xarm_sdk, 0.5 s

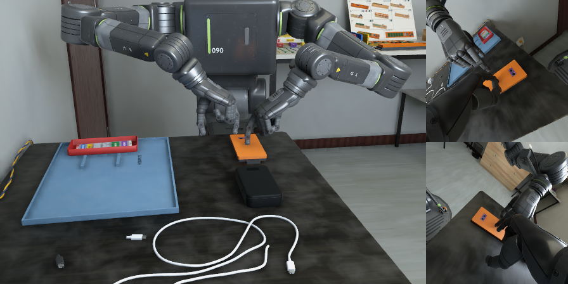R 461 -21 807, 0 0 -100, -16 99 0, 43, tips 15 7 124, 15 86 125, 7 43 74, -10 41 66, -22 39 60. L 454 106 777, -1 4 -100, -16 99 4, 0, tips 33 -77 94, 28 -102 124, 6 -41 64, -10 -37 59, -22 -37 55. Base. Camera 1502 32 1161, -94 -6 -35, -6 100 -1
right.set_servo_cartesian([460.6, -21.5, 806.9, -180.0, 0.0, -171.0])
right.set_gripper_position(378)
right.move_thumb(14.9, 7.3, 124.0)
right.move_index(15.0, 86.5, 125.4)
right.move_middle(6.5, 43.5, 73.9)
right.move_ring(-9.8, 40.7, 65.7)
right.move_little(-21.6, 38.9, 59.5)
left.set_servo_cartesian([454.3, 106.2, 776.8, 177.5, -0.3, -170.6])
left.set_gripper_position(0)
left.move_thumb(33.2, -77.4, 94.5)
left.move_index(28.0, -101.8, 123.9)
left.move_middle(5.6, -40.5, 64.2)
left.move_ring(-9.8, -37.2, 58.9)
left.move_little(-22.1, -37.5, 54.6)
base.move(0.0, 0.0, 0.0)

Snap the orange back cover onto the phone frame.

right.set_servo_cartesian([461.6, -21.1, 806.4, -180.0, -0.1, -171.0])
right.set_gripper_position(375)
right.move_thumb(14.9, 6.8, 124.2)
right.move_index(15.0, 86.3, 125.4)
right.move_middle(6.6, 43.5, 74.0)
right.move_ring(-9.8, 40.7, 65.5)
right.move_little(-21.4, 38.8, 59.6)
left.set_servo_cartesian([456.4, 102.4, 795.0, 173.6, 0.1, -170.5])
left.move_thumb(33.3, -77.6, 94.4)
left.move_index(25.6, -88.3, 126.0)
left.move_middle(5.7, -40.3, 64.7)
left.move_ring(-9.7, -37.2, 59.5)
left.move_little(-21.6, -37.5, 54.6)
base.move(0.0, 0.1, 0.0)
